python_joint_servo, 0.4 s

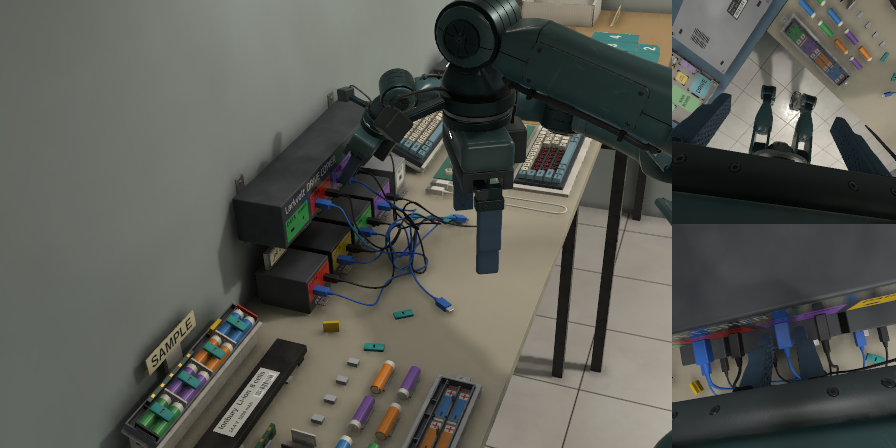R joints 75 71 -63 75 67 -74 30, 555 -577 178, 45 -23 -86, -46 -89 0, 24. L joints 148 10 -126 60 -32 105 -142, 454 102 466, 0 0 -100, 0 -100 0, 110. Torso joints 329. Base. Camera 602 806 915, -1 -85 -52, -100 6 -7
right.servo_j([1.304, 1.241, -1.094, 1.303, 1.168, -1.296, 0.520])
right.gripper.move(0.024)
left.servo_j([2.585, 0.182, -2.202, 1.041, -0.566, 1.832, -2.478])
left.gripper.move(0.110)
torso.move(0.329)
base.move(0.000, 0.000, 0.000)

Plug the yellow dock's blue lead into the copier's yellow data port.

right.servo_j([1.320, 1.241, -1.086, 1.306, 1.167, -1.319, 0.517])
